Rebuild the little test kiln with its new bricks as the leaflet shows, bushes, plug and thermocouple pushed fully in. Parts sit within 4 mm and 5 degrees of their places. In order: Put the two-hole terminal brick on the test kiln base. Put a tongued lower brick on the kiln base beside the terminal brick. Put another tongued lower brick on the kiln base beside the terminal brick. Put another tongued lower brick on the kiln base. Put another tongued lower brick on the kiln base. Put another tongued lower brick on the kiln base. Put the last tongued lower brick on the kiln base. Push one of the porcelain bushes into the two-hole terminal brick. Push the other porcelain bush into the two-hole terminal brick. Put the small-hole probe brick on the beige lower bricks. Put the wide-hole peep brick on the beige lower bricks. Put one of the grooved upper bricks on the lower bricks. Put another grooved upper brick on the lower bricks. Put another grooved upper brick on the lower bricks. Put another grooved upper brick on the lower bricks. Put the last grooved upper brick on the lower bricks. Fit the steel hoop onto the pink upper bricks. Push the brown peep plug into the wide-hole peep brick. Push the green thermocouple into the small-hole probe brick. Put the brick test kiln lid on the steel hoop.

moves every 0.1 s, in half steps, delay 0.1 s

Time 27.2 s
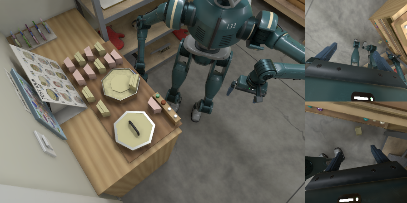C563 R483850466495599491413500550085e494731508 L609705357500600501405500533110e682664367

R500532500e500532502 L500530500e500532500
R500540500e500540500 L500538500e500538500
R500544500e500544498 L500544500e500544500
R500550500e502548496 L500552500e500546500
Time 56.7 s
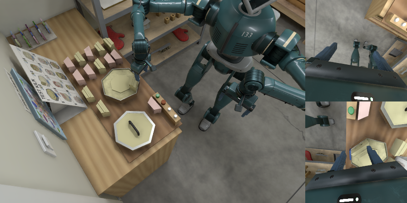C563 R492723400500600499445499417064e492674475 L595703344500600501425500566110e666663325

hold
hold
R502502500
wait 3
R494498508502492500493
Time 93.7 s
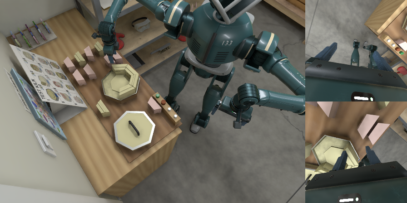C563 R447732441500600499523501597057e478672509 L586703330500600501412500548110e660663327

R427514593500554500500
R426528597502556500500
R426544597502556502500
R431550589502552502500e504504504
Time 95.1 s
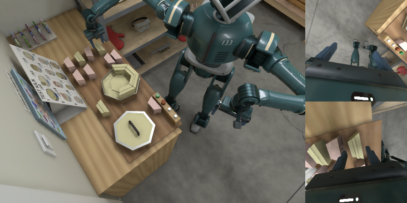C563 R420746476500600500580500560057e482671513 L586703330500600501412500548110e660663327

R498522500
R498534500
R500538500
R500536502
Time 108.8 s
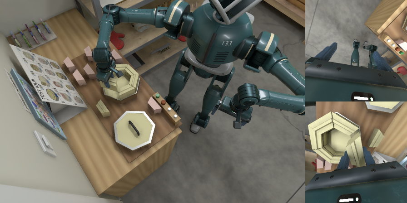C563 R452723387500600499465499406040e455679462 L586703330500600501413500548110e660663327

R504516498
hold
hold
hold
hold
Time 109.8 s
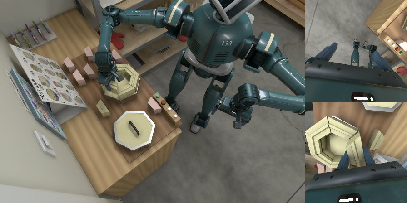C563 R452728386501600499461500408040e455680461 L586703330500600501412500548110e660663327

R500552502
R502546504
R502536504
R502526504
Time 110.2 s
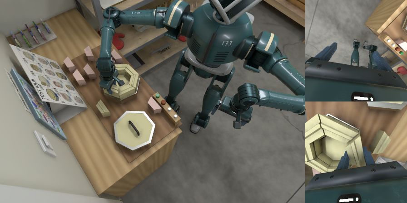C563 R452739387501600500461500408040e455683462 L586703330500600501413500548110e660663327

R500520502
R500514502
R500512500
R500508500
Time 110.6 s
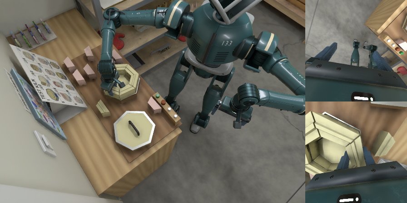C563 R452743387501600499461500408040e455684462 L586703330500600501412500548110e660663327

hold
hold
R500502500500500500511
hold
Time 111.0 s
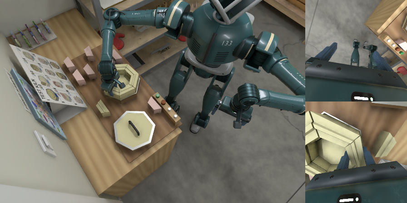C563 R453744387500600500461500408040e455684462 L586703330500600501413500548110e660663327

hold
hold
R500490500
R500474500
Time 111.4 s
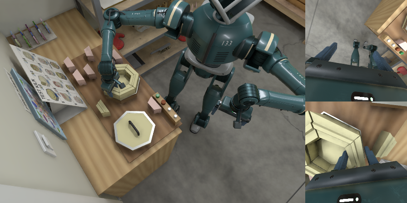C563 R453744387501600500461500408051e455684462 L586703330500600501413500548110e660663327

R498458498500500500506
R498450494500504500500
R490454484500510500500
R480468470500516500500
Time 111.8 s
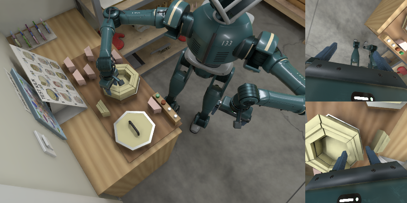C563 R452734386500600499458500409057e455682461 L586703330500600501413500548110e660663327

R467482457500528500500e497494454
R459492443500542500500e499496440
R459502441500546502500
R465514451500542502500
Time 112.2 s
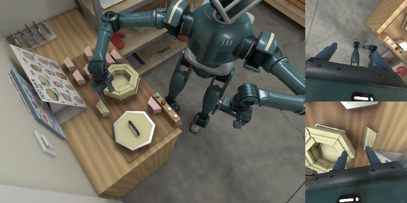C563 R445732376501600499439500421057e455682453 L586703330500600501413500548110e660663327

R469532460500532502500
R473554464500524500500
R480562470500518500500
R486554480500512502500
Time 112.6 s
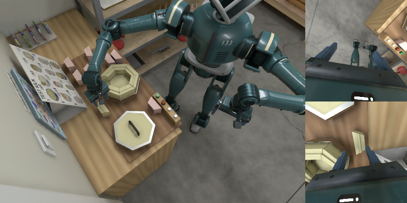C563 R439740368501600500423501437057e456684442 L586703330500600501413500548110e660663327

R492532490498506502500
R496514496
hold
hold
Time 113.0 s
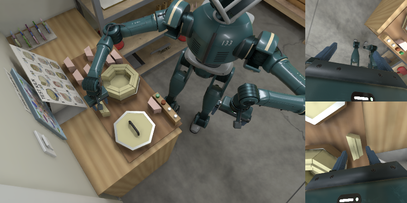C563 R437746366500600499420500440057e457687438 L586703330500600501413500548110e660663327

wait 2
R500510500
R502522500502500498500
R502536500
R500540500
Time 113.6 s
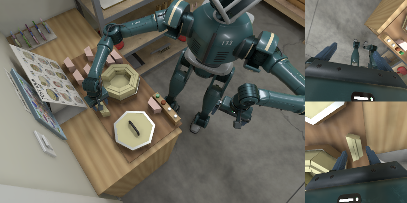C563 R437748366501600500420500440057e457688438 L586703330500600501412500548110e660663327

R500536500
R500528500
R500516500
hold
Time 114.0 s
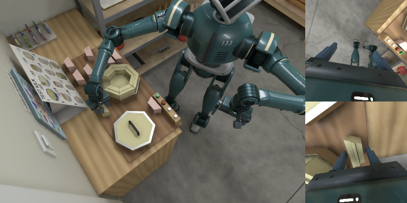C563 R437756366501600500420501440057e458691437 L586703330500600501413500548110e660663327

hold
R500500500500500500473
hold
hold
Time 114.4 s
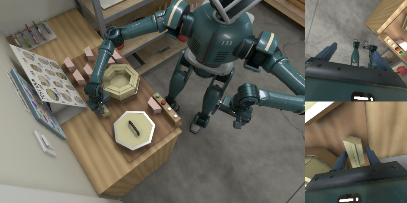C563 R437757366501600500420501440051e458691437 L586703330500600501413500548110e660663327

hold
hold
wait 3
R500486502
R500470504500498500500
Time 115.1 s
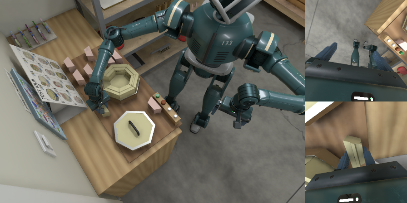C563 R437757366501600500420501440040e458691437 L586703330500600501413500548110e660663327

R500458506498486500500
R502452512500470500500
R502430520500450500500
R502408526500436500500
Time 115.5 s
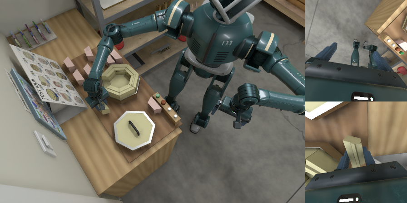C563 R437747368501600500430501428040e456687441 L586703330500600501412500548110e660663327

R502396530500430500500
R505400532500430500500
R502426528500442500500
R502452524500450500500
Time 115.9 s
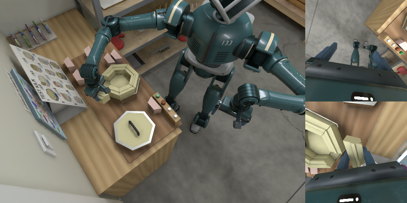C563 R438729373500600499468499405040e455681447 L586703330500600501413500548110e660663327

R502476524502444500500
R502488528500432500500
R503494534500418500500
R503498538500410498500e499490540
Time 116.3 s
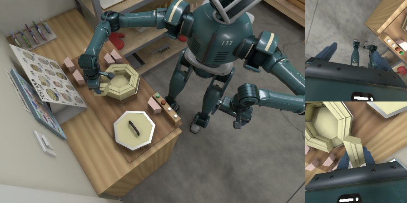C563 R439722379500600500511500401040e455679452 L586703330500600501412500548110e660663327

R503498540500408498500
R503498540500408500500
R503500540500408500500
R503500540500406500500
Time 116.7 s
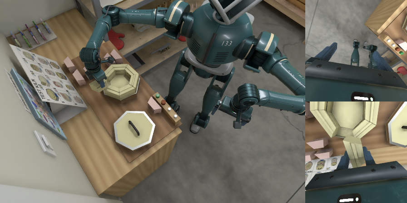C563 R439722387500600499570499429040e455678460 L586703330500600501412500548110e660663327

R503500536500410500500
R502500530500420500500
R502500524500436500500
R500502522500450500500
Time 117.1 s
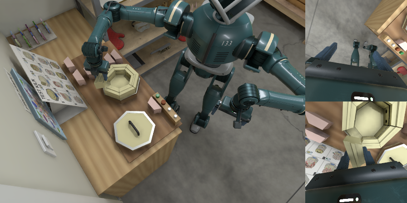C563 R440722395500600499599500486040e456678468 L586703330500600501413500548110e660663327

R500504522500452500500
R500506520500454500500
R502514514500470500500
R502520508502488500500
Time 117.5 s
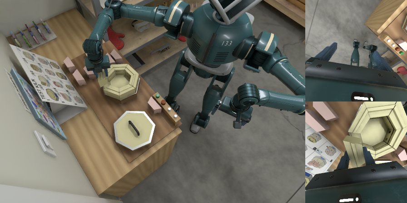C563 R440723399500600499598500522040e457678472 L586703330500600501413500548110e660663327

R500516502
R500506500500500500500
R500500500
hold
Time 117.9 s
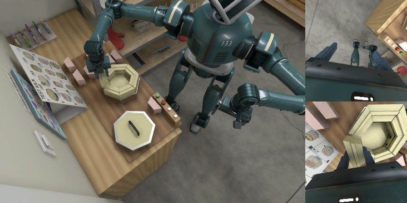C563 R440726400500600500596500527040e457678473 L586703330500600501413500548110e660663327

hold
R500502498498498500500
R498510498
R500524500
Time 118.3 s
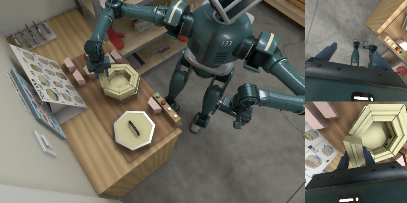C563 R440726400500600499596500528040e457678474 L586703330500600501413500548110e660663327

R500536500
R502546502
R502552502
R504546500
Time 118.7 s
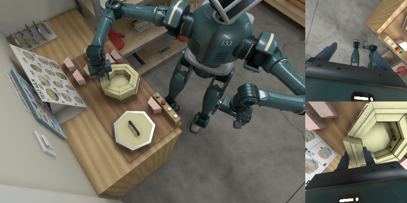C563 R440735400500600499596500528040e457679474 L586703330500600501413500548110e660663327

R504536500
R504526502
R502520502
R500514500
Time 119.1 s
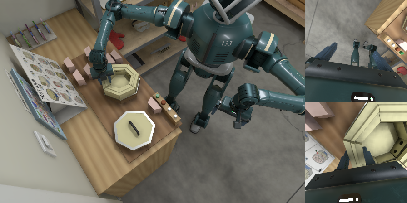C563 R441742401500600499596500528040e457681474 L586703330500600501413500548110e660663327

R500512500
R500508500
hold
hold
R500502500500500500511
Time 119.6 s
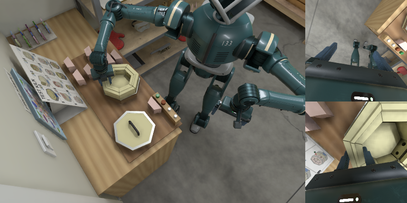C563 R441744401500600499596501528040e457681474 L586703330500600501412500548110e660663327

hold
hold
hold
R500498500
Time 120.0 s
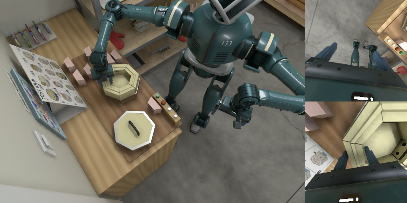C563 R441744401500600499596500528051e457681474 L586703330500600501413500548110e660663327

R500484500
R500470500
R502458500
R506456498498498498484
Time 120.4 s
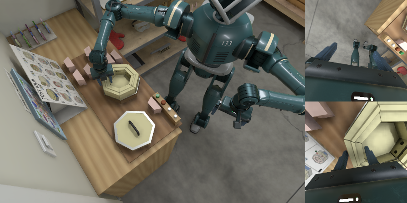C563 R441741401500600499596501528051e457681474 L586703330500600501413500548110e660663327

R522462488494490496500
R542474479488484496500e500488506
R554484473486482496500
R558488471486480494500
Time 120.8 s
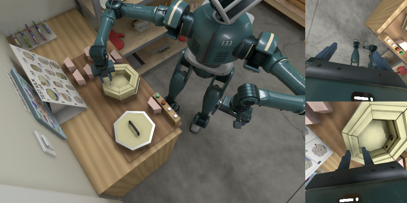C563 R445734398502600494594500534035e458679475 L586703330500600501413500548110e660663327

R566494469484474490500
R573496465478466486500
R595496454474458480500
R617498446472452476500
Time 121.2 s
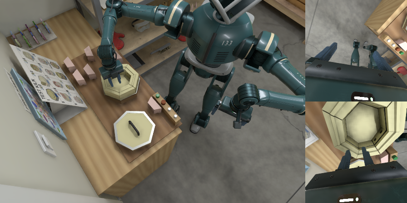C563 R461732390512597480584501555035e458679475 L586703330500600501413500548110e660663327

R627498444472450474500
R629496446474450470500
R621496452478452470500e491516446
R607500458482456470500
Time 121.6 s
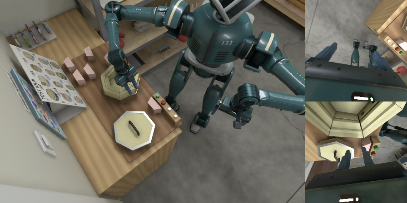C563 R485731380535589472562500578035e456682470 L586703330500600501412500548110e660663327

R593506462486462474500
R587516467490466476500
R599526464490462472500
R609536462491458468500
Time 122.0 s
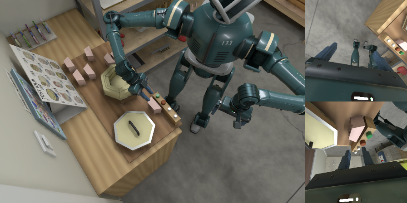C563 R506733371559577476537501593035e455687457 L586703330500600501412500548110e660663327

R603536464494460470500
R588530471496466474500e527548418
R562522481498474480500
R538514487500484488500
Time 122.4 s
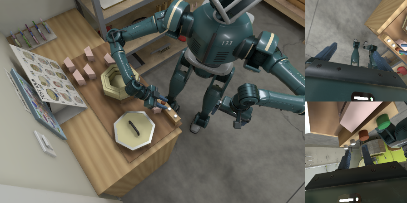C563 R527740363579561493508501600035e459699438 L586703330500600501413500548110e660663327

R516506494
hold
hold
hold
hold
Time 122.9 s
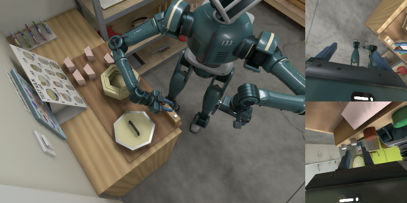C563 R532741362582557499501500600035e462702433 L586703330500600501413500548110e660663327

R500508500498500500500
R500516500
R500522500
R500524500500502500500
R500522500
